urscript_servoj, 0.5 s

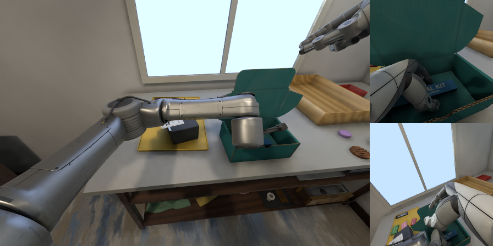R joints 57 78 9 123 -95 97 -80, 469 -252 383, 39 66 -64, 86 -50 0, 12, tips 15 30 134, 16 71 135, 7 47 80, -11 44 72. L joints 82 9 -67 92 -143 78 -65, 537 -276 21, 6 -53 -85, -100 -10 -1, 33, tips 13 -16 134, 16 -83 136, 7 -47 80, -11 -43 71. Torso joints 549. Base. Head 0 40. Camera 139 -3 457, 76 0 -65, 0 -100 0
servoj([0.9959, 1.3644, 0.1580, 2.1412, -1.6501, 1.6892, -1.3948]) # right
rq_move(225) # right
set_thumb([0.015, 0.030, 0.134]) # right
set_index([0.016, 0.071, 0.135]) # right
set_middle([0.007, 0.047, 0.080]) # right
set_ring([-0.011, 0.044, 0.072]) # right
servoj([1.4398, 0.1632, -1.1686, 1.6061, -2.5031, 1.3634, -1.1396]) # left
rq_move(174) # left
set_thumb([0.013, -0.016, 0.134]) # left
set_index([0.016, -0.083, 0.136]) # left
set_middle([0.007, -0.047, 0.080]) # left
set_ring([-0.011, -0.043, 0.071]) # left
set_torso([0.549])
set_base([0.000, 0.000, 0.0000])
set_head([-0.0011, 0.7018])

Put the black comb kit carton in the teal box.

servoj([1.0033, 1.3657, 0.1543, 2.1378, -1.6482, 1.6910, -1.3948]) # right
rq_move(224) # right
set_thumb([0.016, 0.030, 0.134]) # right
set_index([0.016, 0.071, 0.136]) # right
set_ring([-0.011, 0.044, 0.071]) # right
servoj([1.5303, 0.1880, -1.0713, 1.6245, -2.4034, 1.4427, -1.1820]) # left
rq_move(178) # left
set_thumb([0.014, -0.018, 0.134]) # left
set_index([0.017, -0.082, 0.136]) # left
set_torso([0.547])
set_base([0.000, 0.000, -0.0001])
set_head([0.0013, 0.6995])
